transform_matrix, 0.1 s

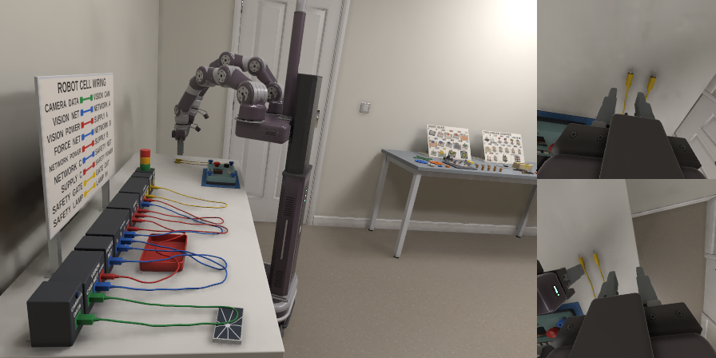R 555 -184 943, 19 7 -98, 39 -92 1, 35. L 510 -46 865, -1 1 -100, 40 -92 -1, 35. Base. Camera -374 1583 1322, 22 -93 -29, -96 -26 12
right matrix: 0.903 0.385 0.189 0.555 0.379 -0.923 0.073 -0.184 0.203 0.006 -0.979 0.943; gripper: 0.035
left matrix: 0.915 0.402 -0.014 0.510 0.403 -0.915 0.006 -0.046 -0.010 -0.011 -1.000 0.865; gripper: 0.035
base: 0.000 0.000 0.000

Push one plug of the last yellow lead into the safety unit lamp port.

right matrix: 0.901 0.385 0.200 0.556 0.378 -0.923 0.075 -0.183 0.213 0.007 -0.977 0.943
left matrix: 0.916 0.402 -0.003 0.510 0.402 -0.916 0.002 -0.046 -0.002 -0.003 -1.000 0.856
